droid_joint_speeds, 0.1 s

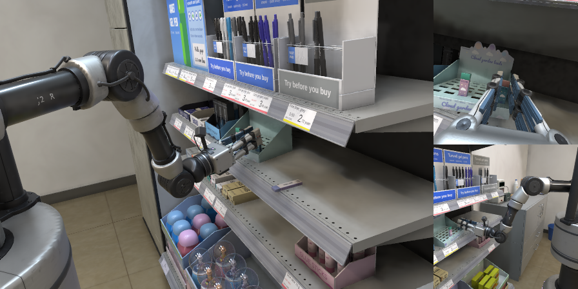R joints -83 80 79 -155 82 -9, 230 716 74, 52 83 19, 85 -53 0, 19. Torso joints 21. Camera 570 -254 412, -40 86 -32, 92 39 -10

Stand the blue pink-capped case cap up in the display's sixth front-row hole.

[0.01, 0.01, -0.03, -0.01, 0.00, 0.02, 0.87, 0.000]
